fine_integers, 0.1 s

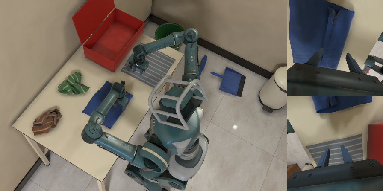R 396 -265 95, 0 -1 -100, 100 2 -1, 35. L 383 -14 65, 1 -1 -100, -100 0 -1, 72. Base. Camera -59 686 1758, 18 -44 -88, -86 -50 7
39573,-26496,9547,22010,22358,-176,3480,38314,-1418,6462,22225,-22199,199,7232,0,0,0

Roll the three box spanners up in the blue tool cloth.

39579,-26517,9514,22016,22364,-195,3480,38404,-1472,5127,22288,-22263,161,7232,12,1,0
